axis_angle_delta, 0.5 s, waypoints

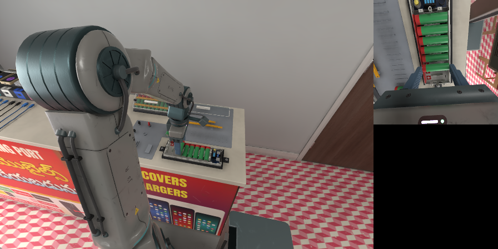R 68 -384 47, -1 0 -100, 0 100 0, 64. Base. Head -77 42. Camera -58 68 583, 16 -72 -68, -98 -22 0

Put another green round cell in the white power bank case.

position: 0.1 0.0 -1.9; rotation: -0.57 -0.27 -0.77 0.1; gripper: 5.0
base: 0.0 0.0 0.0
